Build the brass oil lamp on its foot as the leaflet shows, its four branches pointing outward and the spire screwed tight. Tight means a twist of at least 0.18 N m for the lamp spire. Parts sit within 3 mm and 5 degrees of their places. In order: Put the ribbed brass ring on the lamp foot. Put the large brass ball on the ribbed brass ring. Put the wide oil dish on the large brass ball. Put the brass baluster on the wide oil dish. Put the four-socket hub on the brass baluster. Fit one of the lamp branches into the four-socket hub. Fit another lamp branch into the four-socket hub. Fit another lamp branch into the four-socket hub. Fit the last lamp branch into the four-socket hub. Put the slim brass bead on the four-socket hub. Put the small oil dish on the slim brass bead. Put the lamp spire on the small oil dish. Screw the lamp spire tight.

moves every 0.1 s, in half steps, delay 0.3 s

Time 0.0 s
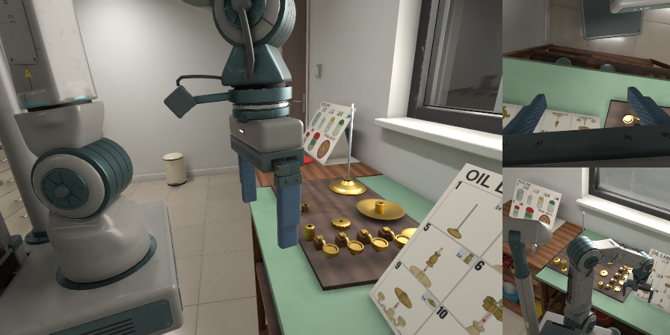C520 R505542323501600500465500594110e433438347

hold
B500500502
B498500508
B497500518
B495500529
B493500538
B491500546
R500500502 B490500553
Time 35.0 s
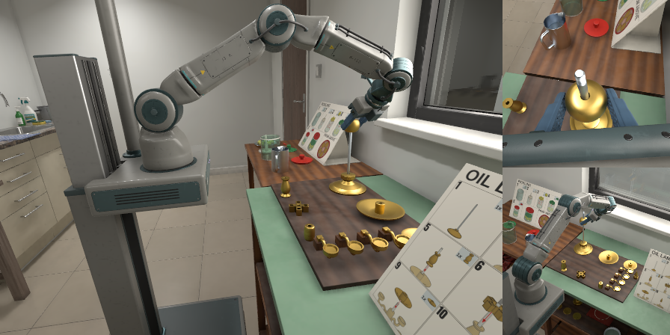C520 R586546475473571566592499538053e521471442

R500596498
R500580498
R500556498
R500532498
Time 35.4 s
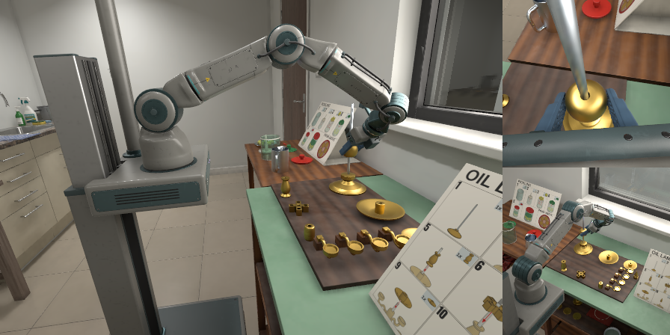C520 R586568475474571566592499538053e526483441

R500514498500500498514
R500504498
hold
R498502500
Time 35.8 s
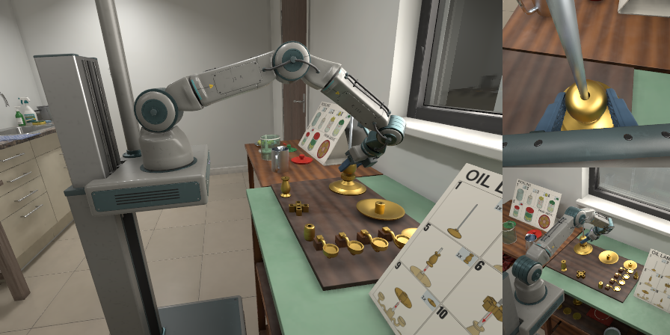C520 R586581475474570566592499538053e529491441

hold
hold
hold
R506484485
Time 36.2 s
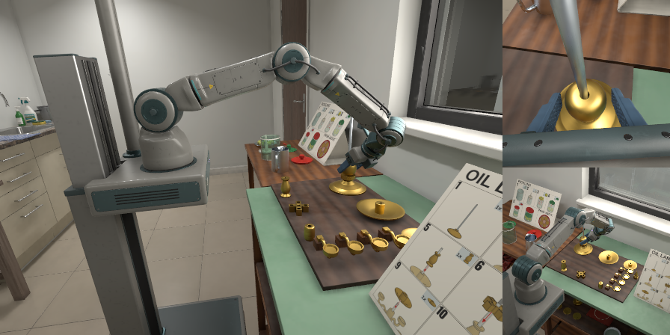C520 R587582475474571566592498538067e529492441

R512470470
R513472458500504500500
R510488453500506500493e500496484
R512504429500514500500
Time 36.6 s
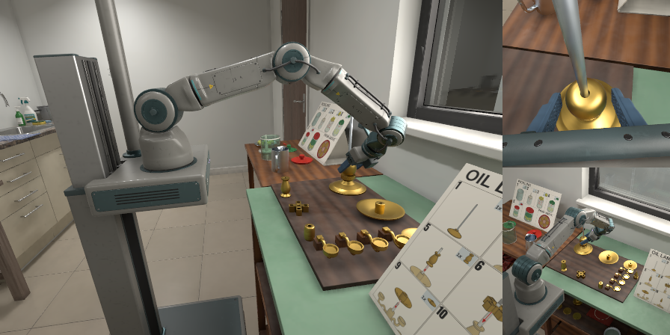C520 R587581473474571566592498538067e529492440

R517512401500520500486
R521518373500530500500
R523520366500534500494
R520522373500532502500
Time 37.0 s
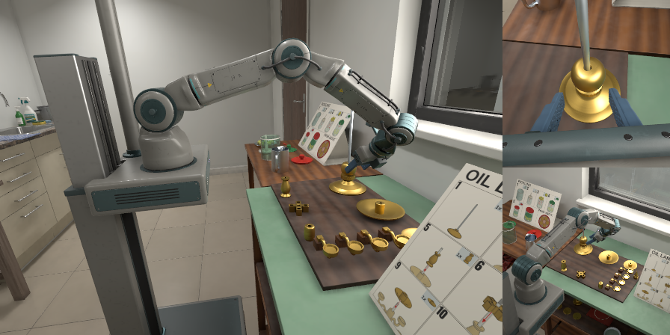C520 R589579461479571567595498532051e529490436

R516522388500526500500
R512520420498516500500
R505518454
R502510484500502500500
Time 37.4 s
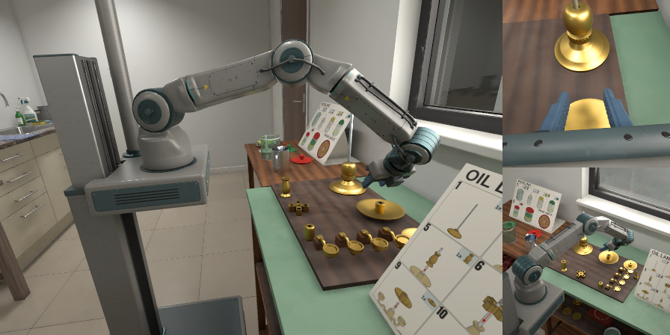C520 R593583435493570571599499511045e528493421

hold
R500500500
hold
R500502500
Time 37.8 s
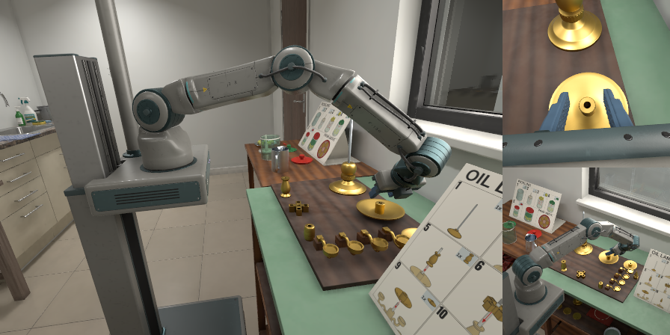C520 R594586426497571571600499505045e528497414

R500516502
R500532502
R500542502
R500538500
R500528500
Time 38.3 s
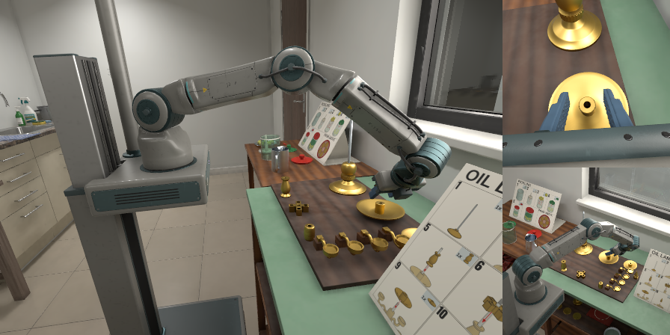C520 R594587426497571571600499505045e528498414

R500516500
hold
hold
R500500500500500500460
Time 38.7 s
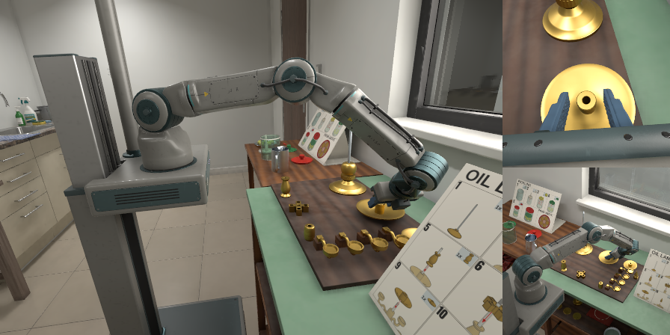C520 R594594426497571571600499505045e529504413

R500500500500500500460
R500500500500500500462
R500500500
hold
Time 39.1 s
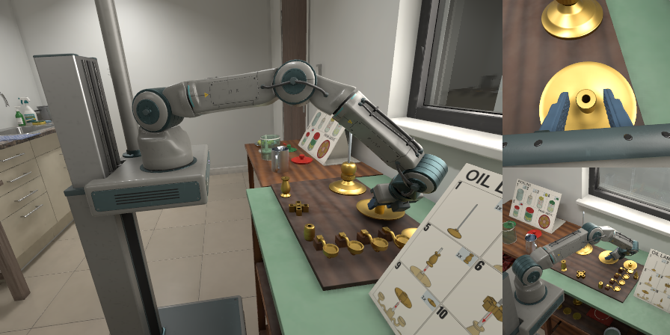C520 R594595426497571571600499505038e529504413

hold
R500474500
R501444502
R502404509e491428518
R499380512500498500500
R501368519
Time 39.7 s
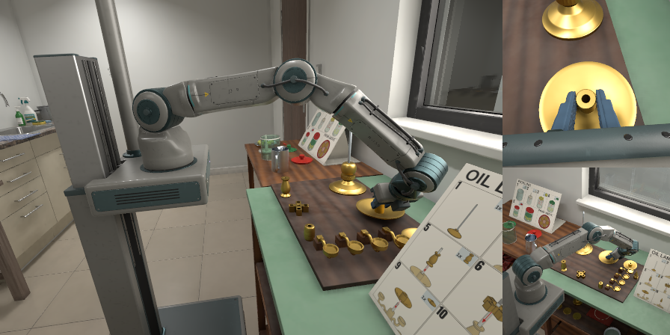C520 R594593426497571571600499505026e529503413

R499368522500496500500
R497370528
R496370532502496500500
R495372538
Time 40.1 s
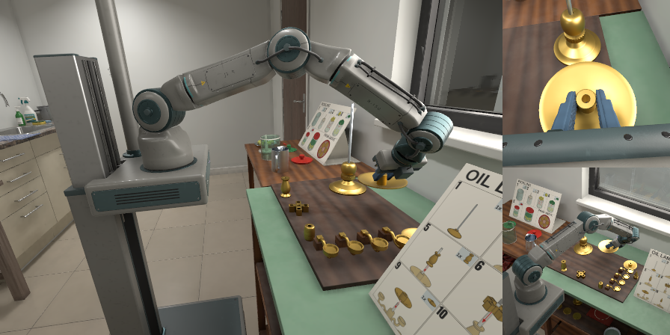C520 R594570429497571570600499506026e526487417

R492376541502496500500
R490378549
R488380555500496498500
R487388567
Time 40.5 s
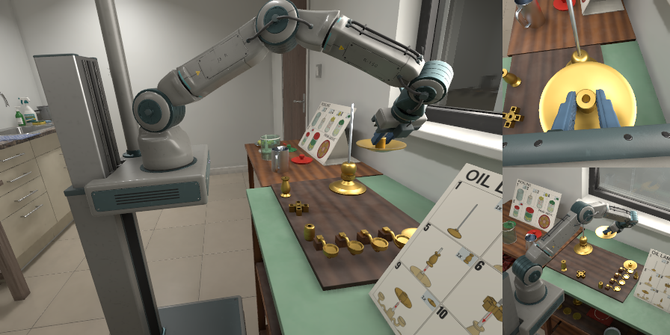C520 R593544436495571570600499508026e520472422

R484402579500498500500e468452546
R480426594502498500500
R478452604502498500500
R479480600502498500500
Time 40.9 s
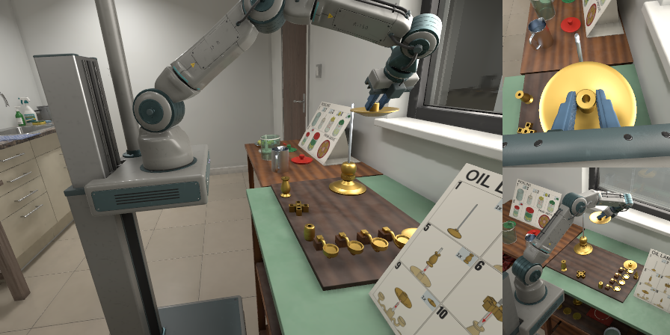C520 R591521449494571570599498510026e513459428

R481500586
R487514559
R492514531
R498508510
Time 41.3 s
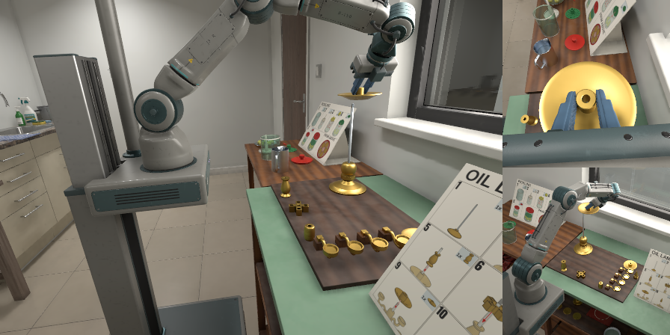C520 R587514469493571570599499512026e507452438

hold
hold
R499496498
hold
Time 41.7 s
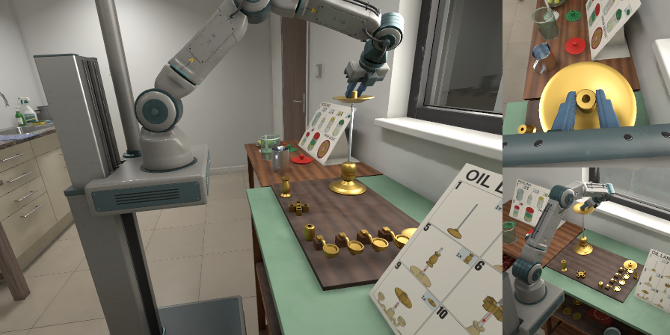C520 R586517475492571570599499512026e506451441

hold
hold
R499494498
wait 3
R498498500
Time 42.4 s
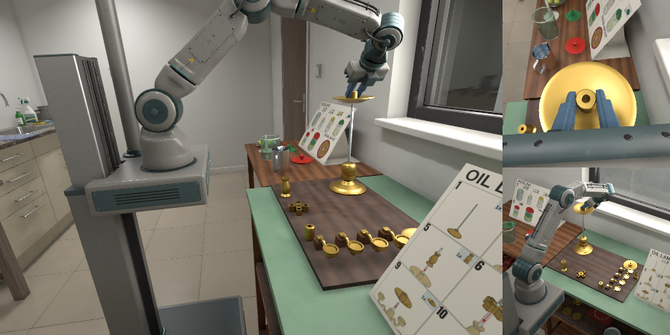C520 R586517475492571570599499512026e506451441

R498502500
R498506500
R500508498
R500508498
R500508498
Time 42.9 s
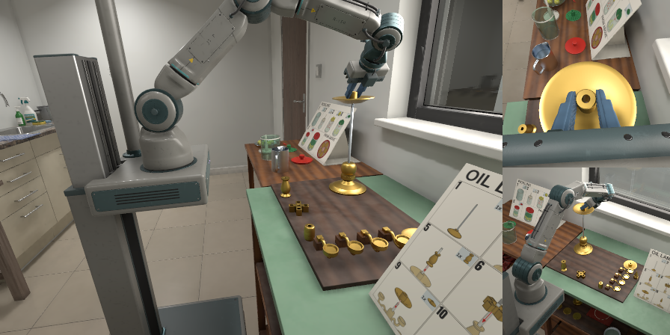C520 R586517475492571570599499512026e506451441

R498508500
hold
hold
R499496498
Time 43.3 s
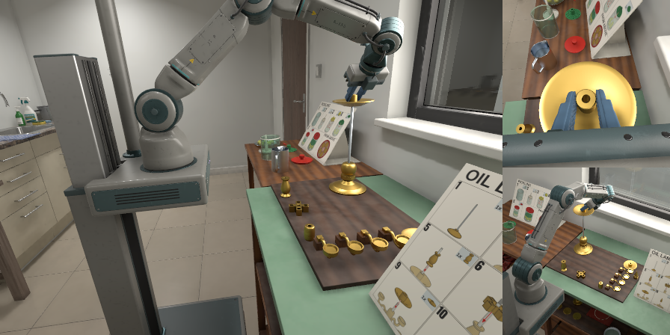C520 R586520475492571570599499512026e507452441

hold
R499502498
R500528500
R500558500
R500588498
R499600498
